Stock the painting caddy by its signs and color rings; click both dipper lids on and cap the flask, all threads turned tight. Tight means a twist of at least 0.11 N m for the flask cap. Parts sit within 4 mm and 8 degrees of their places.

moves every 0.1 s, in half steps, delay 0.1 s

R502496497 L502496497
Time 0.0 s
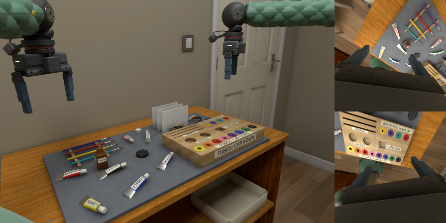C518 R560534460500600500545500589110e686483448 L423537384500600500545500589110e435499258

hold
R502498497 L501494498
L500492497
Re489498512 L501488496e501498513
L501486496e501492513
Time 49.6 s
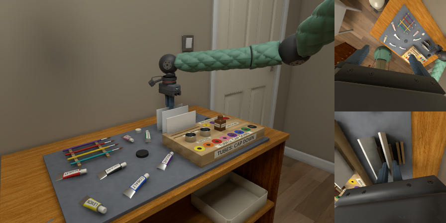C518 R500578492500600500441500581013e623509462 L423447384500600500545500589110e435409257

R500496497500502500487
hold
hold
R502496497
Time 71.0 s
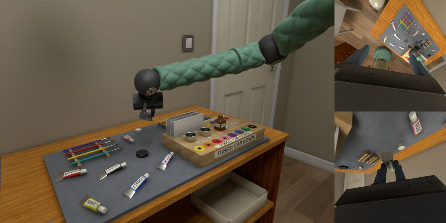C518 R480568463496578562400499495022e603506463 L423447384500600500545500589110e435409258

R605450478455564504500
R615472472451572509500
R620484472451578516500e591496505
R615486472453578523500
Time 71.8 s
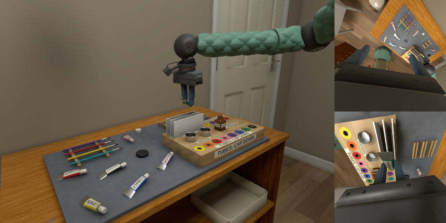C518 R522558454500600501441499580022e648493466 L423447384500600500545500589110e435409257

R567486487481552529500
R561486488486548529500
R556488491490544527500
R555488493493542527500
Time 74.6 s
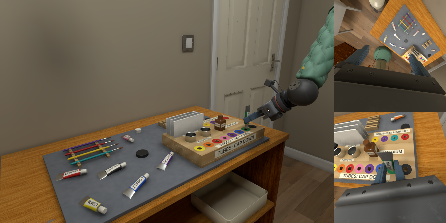C518 R575576451440561552566501575022e678446464 L423447384500600500545500589110e435409258

R501496498
R500500497
R499502502502500501500
R499506502
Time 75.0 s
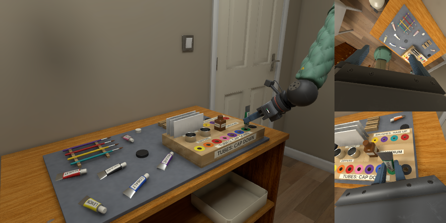C518 R575577452440560553567501575022e678448465 L423447384500600500545500589110e435409258

R501510498
R501512498
R501514498
R501514496
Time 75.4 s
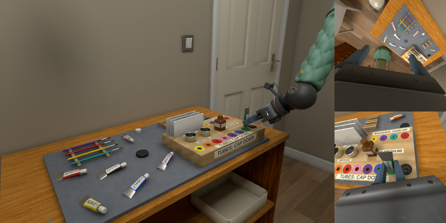C518 R575580452440560553567501574022e677450465 L423447384500600500545500589110e435409258

R501514496
R501508498
hold
hold
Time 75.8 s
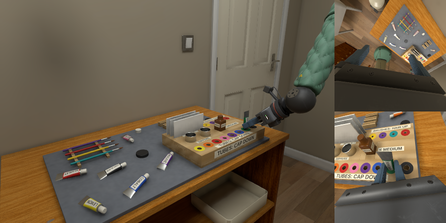C518 R575582452440560553567501575022e676452465 L423447384500600500545500589110e435409258

R502498497500500500513
hold
hold
hold
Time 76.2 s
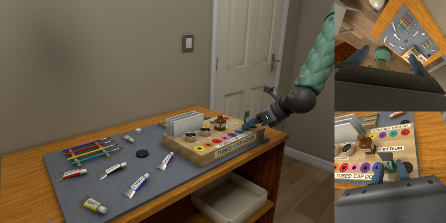C518 R575582452440560553567501575035e676452465 L423447384500600500545500589110e435409258

hold
hold
hold
hold
R512484487
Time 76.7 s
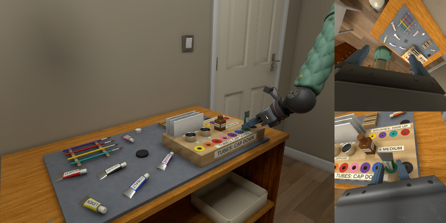C518 R575582452440560553567501575035e676452465 L423447384500600500545500589110e435409258

R525470476
R534456468500498500500
R526448462498494499500
R494442461491482488500
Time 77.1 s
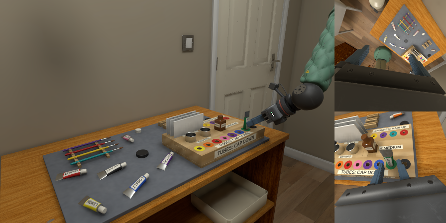C518 R580576447440560552566501575035e680444464 L423447384500600500545500589110e435409258

R457444461485468477500
R437462464483462473500
R436482465483462473500
R439492468486462472500
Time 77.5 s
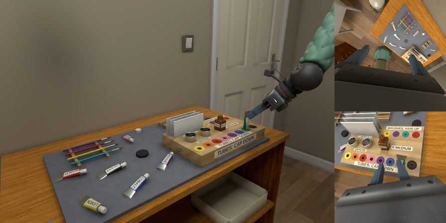C518 R571567440441574533549500587035e681437463 L423447383500600500545500589110e435409258

R443494470489462472500
R445498470490464473500
R445498470493464472500
R444498469495462469500
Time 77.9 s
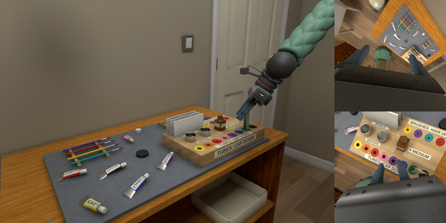C518 R559567434452587512524500597035e677443465 L423447384500600500545500589110e435409258

R439500468496460465500
R433500463497454460500
R430498463501452458500
R423496463506446455500
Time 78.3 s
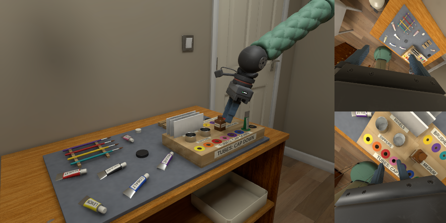C518 R545567428474596499494500600035e664463469 L423447384500600500545500589110e435409258

R420496464512444454500
R418494467516444455500
R416492468521444458500
R414492472527444460500e316590487
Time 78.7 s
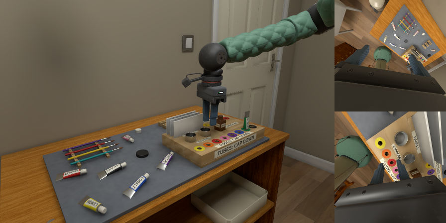C518 R529567422506600502456500590035e635490470 L423447384500600500545500589110e435409258

R413494473531444461500
R405496475537442463500
R408508477538442468500e317534465
R418530480536450474500e331494473
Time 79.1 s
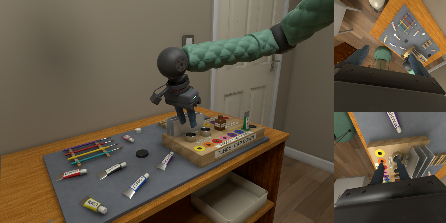C518 R509566416525592530424500564035e598501465 L423447384500600500545500589110e435409258

R436550485530462483500e355464481
R460558490520476490500e389458485
R484554495510488497500e429472488
R495546496e461494489
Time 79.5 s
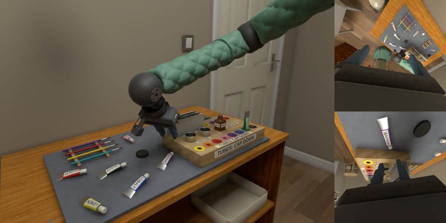C518 R498577414526581552410500544035e575494462 L422447384500600500545500589110e435408258

R500532500502498501500
R501514498
hold
hold
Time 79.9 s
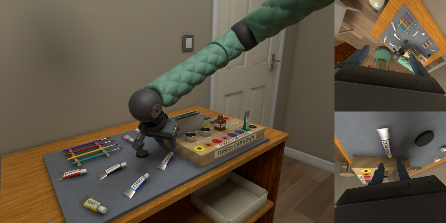C518 R497583414525581554410499543035e574494461 L423447384500600500545500589110e435408258

R501498496
hold
R502498497500500500497
R501514498
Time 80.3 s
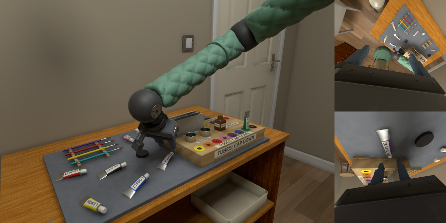C518 R497583414525581554410499543035e574495461 L422447384500600500545500589110e435408258

R500536497498500499500
R500546497
R500544497
R501536498
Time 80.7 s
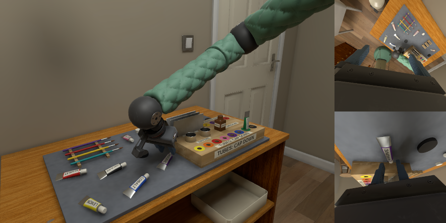C518 R497591414525581553410500543032e573499459 L423447384500600500545500589110e435408258

R502526497
R502514497
hold
hold
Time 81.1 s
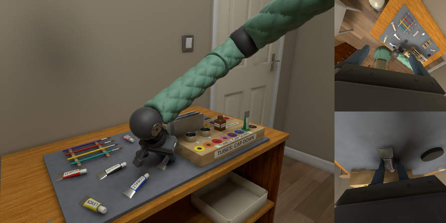C518 R497596414525581553410500543032e573501458 L423447384500600500545500589110e435408258

R501498498500500500497
hold
hold
R501496498500500500497
hold
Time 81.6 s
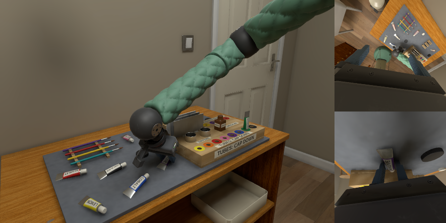C518 R497596414525581553410500543026e573501458 L423447384500600500545500589110e435408258

R501496496500500500497
R501498496
R501498496500500500497
R501496498
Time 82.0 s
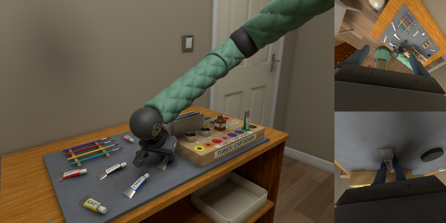C518 R497596414525581553410500543022e573501458 L423447384500600500545500589110e435408258

hold
hold
R501480498
R501460498
R504438498499504502500
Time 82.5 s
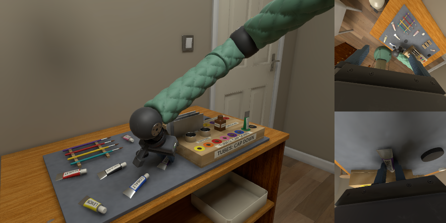C518 R497594414525581553410500543022e574499459 L423447384500600500545500589110e435408258

R511424498495508504500e509468519
R528418503486520509500
R545420506473536517500
R566442511463552527500
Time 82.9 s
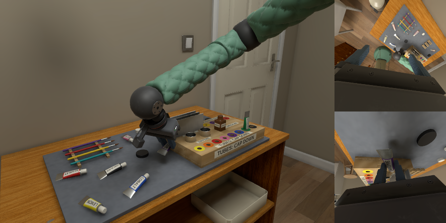C518 R500579415526586544414499552022e585492466 L423447384500600500545500589110e435409258

R575466513460560535500
R578482515459566542500
R574488517463566547500
R570490519470566550500e672442512
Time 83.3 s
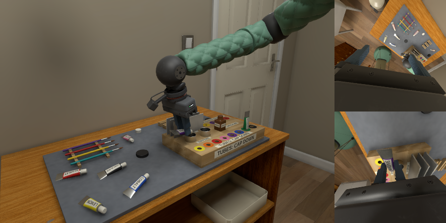C518 R515572418512599509444500583022e621485473 L423447384500600500545500589110e435409258

R566488521477566555500
R565486526485566558500
R566486529490564557500
R561486528496558552500
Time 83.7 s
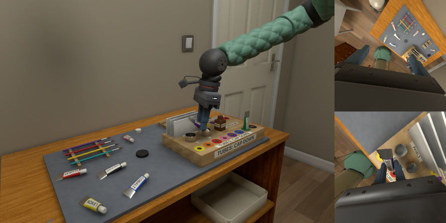C518 R529570423474596498488499599022e655469471 L423447384500600500545500589110e435409257

R555486526501550546500
R549488524505546541500
R547488524507542538500
R548486523511542535500
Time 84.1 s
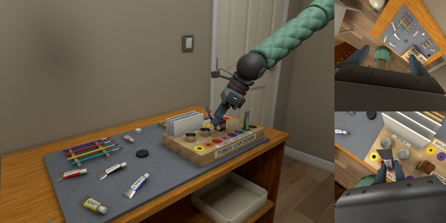C518 R540568429446583513524500597022e669458468 L423447384500600500545500589110e435409258

R549486524514540535500
R551490528518544536500
R561498532523550539500
R553512526522544534500
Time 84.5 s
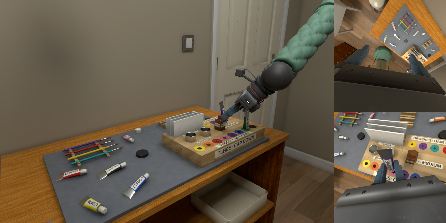C518 R550566435436565540553500585022e672457467 L423447384500600500545500589110e435409258

R537530517517530525500
R520538510511516513500
R508532503
R501520498
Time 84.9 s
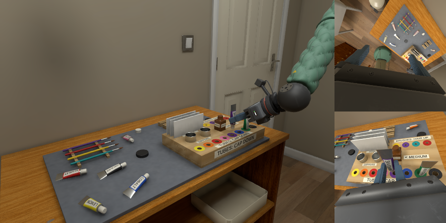C518 R557572439436550558567501574022e670466466 L423447384500600500545500589110e435409258

R501508496500502500500
hold
hold
R501498498
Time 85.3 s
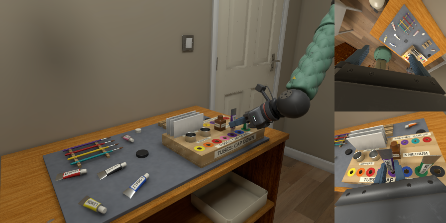C518 R557575439436550559568501573022e670468466 L423447384500600500545500589110e435409258

R501506498
R500514500
R501514498
R501512498
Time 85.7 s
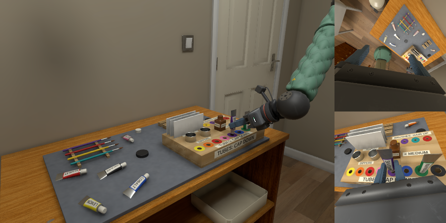C518 R557577439437550559568501573022e669469466 L423447384500600500545500589110e435409258

R502512497
R502512497
R502514497
R501514498
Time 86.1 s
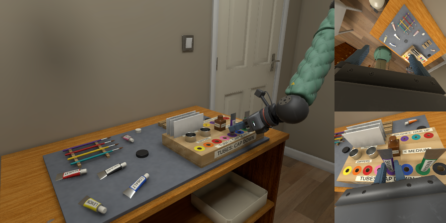C518 R557580439436550559568501573022e668472466 L423447384500600500545500589110e435409258

R501508498
hold
hold
R501498496500500500512
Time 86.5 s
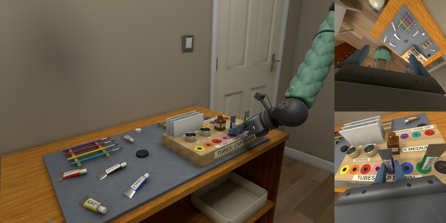C518 R557582439437550559568501573022e668473466 L423447384500600500545500589110e435409258

hold
hold
hold
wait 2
R514486488
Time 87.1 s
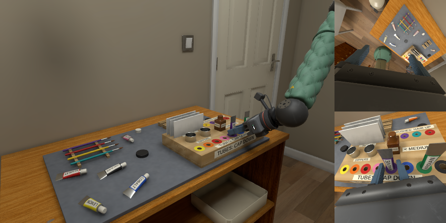C518 R557582439437550559568501573034e668473466 L423447384500600500545500589110e435409258

R525476473
R522470454496500495500
R504470444490498490500e492492504
R466480438481498481500
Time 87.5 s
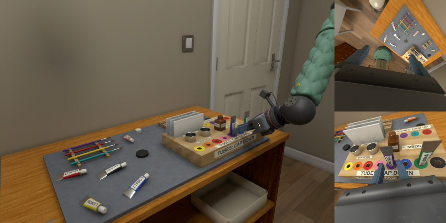C518 R561578433438553557568501573034e669470466 L423447384500600500545500589110e435409258

R432490437477498473500
R412500438473496470500
R406500438471496469500
R408500440473498470500
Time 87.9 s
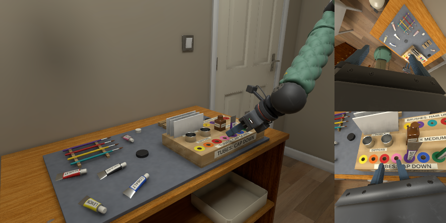C518 R547577420448573545567501574034e658480467 L422447384500600500545500589110e435409258

R407498437473498470500e398566507
R410498436473496470500e389560505
R409498435472496467500e378562500
R413498436472496467500e378558494
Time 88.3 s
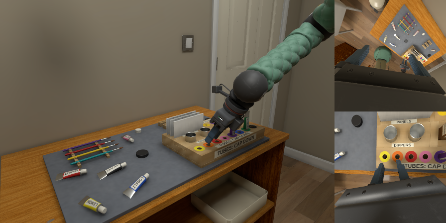C518 R527577408465589528565501576034e637494468 L423447384500600500545500589110e435409258

R411496435472498467500e371552490
R412496438472498467500
R412496438474496468500
R410494436474496468500
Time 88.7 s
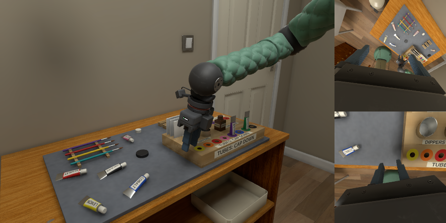C518 R509577396488599509564501577034e611504465 L422447384500600500545500589110e435409258

R411492435474498468500
R413492436475498467500e368534457
R412492438475496467500
R413492439475496467500
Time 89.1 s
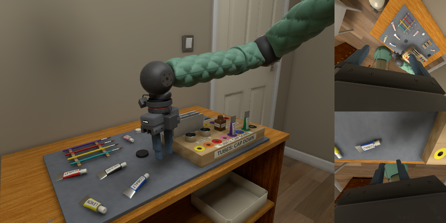C518 R490576383511599491562500578034e585511456 L423447384500600500545500589110e435408258

R415492437474498468500
R410490436474498468500
R412494438476496468500
R415500440476496468500
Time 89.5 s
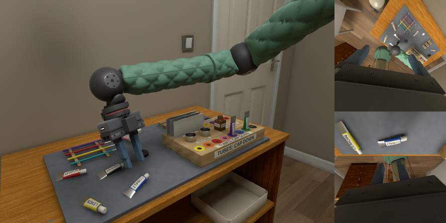C518 R471575370534590473561501579034e561517442 L423447384500600500545500589110e435408258

R420506444480496470500
R433514453483498475500e398502420
R450522463486498482500e411482439
R468528479491500488500e438484457
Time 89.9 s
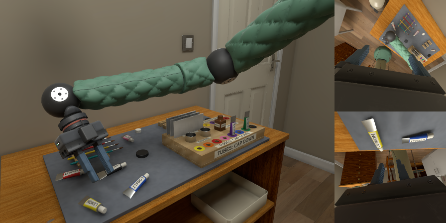C518 R455578360553576462559500581034e541517428 L422447383500600500545500589110e435408258

R486528492
R498520499500500500500
hold
hold
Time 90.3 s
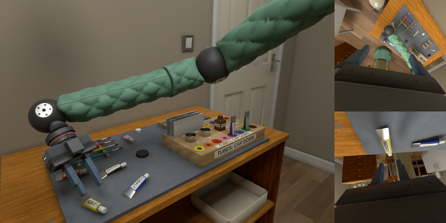C518 R452583358555573460558500581034e538517425 L423447383500600500545500589110e435408258

hold
hold
hold
hold
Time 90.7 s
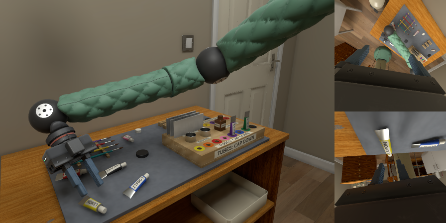C518 R452583358555573460558500581034e538517425 L422447383500600500545500589110e435408258

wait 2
R504518498500500500497
R506540499500498500500
R506550499
R503542500
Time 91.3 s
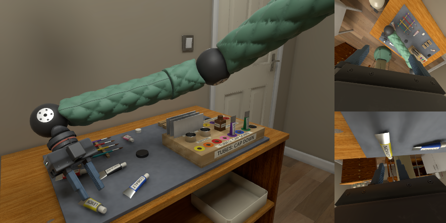C518 R453588358556573461558500582031e538520423 L423447383500600500545500589110e435408258

R503534500
R503524500
R501512498
hold
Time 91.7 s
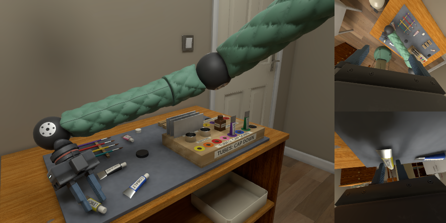C518 R453595358556573461558500582031e538522421 L422447383500600500545500589110e435408258

hold
hold
R501496498500500500497
hold
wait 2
